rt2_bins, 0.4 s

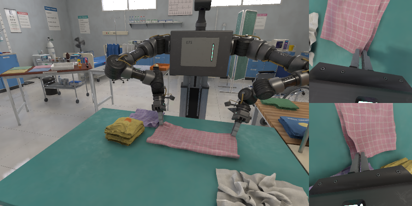R 377 -187 803, 51 20 -84, 86 -13 49, 5. L 418 194 801, 47 -30 -83, -87 0 -49, 9. Base. Camera 1242 -55 1277, -91 -18 -37, -19 98 0

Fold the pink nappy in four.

0 121 131 129 126 130 128 214 122 129 130 128 130 129 213 128 128 128
